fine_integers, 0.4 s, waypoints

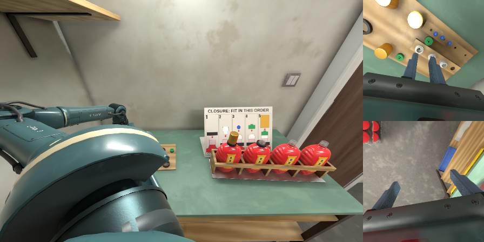R 377 -299 344, 0 0 -100, 0 100 0, 110. L 110 647 122, 0 0 -100, -98 20 0, 25. Base. Head 56 32. Camera 79 74 588, 47 70 -54, 83 -56 0
37703,-29854,34365,30,31404,-2,11000,11018,64683,12165,19870,-24318,26,2468,0,0,0,9767,5663

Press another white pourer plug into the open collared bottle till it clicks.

37707,-29853,34345,29,31408,-10,11000,4910,69840,8701,19901,-24333,1,2468,5,-5,1,9760,5665
